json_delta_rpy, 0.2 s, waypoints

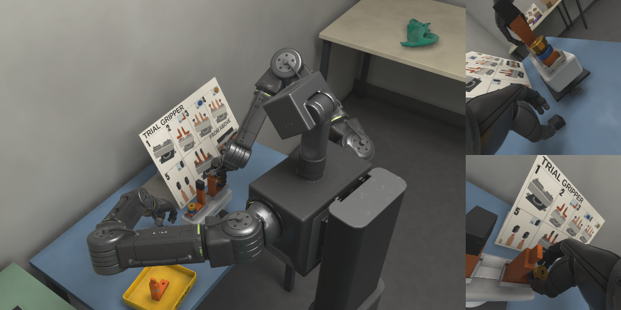R 439 -57 902, 0 -1 -100, 96 -29 0, 25, tips 13 20 104, 20 58 105, 5 58 104, -9 34 48, -18 34 44. L 480 141 813, 0 0 -100, -17 98 0, 27, tips 12 -20 104, 20 -59 106, 5 -59 105, -8 -34 55, -18 -33 50. Base. Camera -456 753 2035, 55 -53 -65, -70 -71 -1

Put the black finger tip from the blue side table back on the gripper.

{"right": {"position": {"x": -1.1, "y": -1.6, "z": -0.2}, "rotation": {"roll": 0.4, "pitch": 0.4, "yaw": 56.4}, "grip": 0.37, "thumb": {"thumb_x": -0.2, "thumb_y": -2.4, "thumb_z": -0.1}, "index": {"index_x": -0.1, "index_y": 1.3, "index_z": 0.0}, "middle": {"middle_x": 0.0, "middle_y": 1.3, "middle_z": 0.1}, "ring": {"ring_x": 0.0, "ring_y": -1.0, "ring_z": 3.0}, "little": {"little_x": 0.0, "little_y": 0.0, "little_z": 2.0}}, "left": {"position": {"x": 0.0, "y": -1.1, "z": 0.2}, "rotation": {"roll": 0.0, "pitch": 0.1, "yaw": 0.5}, "thumb": {"thumb_x": 0.1, "thumb_y": 0.1, "thumb_z": 0.0}, "index": {"index_x": 0.0, "index_y": 0.1, "index_z": 0.0}, "middle": {"middle_x": 0.0, "middle_y": -0.2, "middle_z": 0.1}, "ring": {"ring_x": 0.0, "ring_y": 0.0, "ring_z": -0.2}, "little": {"little_x": 0.2, "little_y": 0.0, "little_z": 0.1}}, "base": {"forward": -0.2, "left": 0.1, "turn_left": 0.0}}
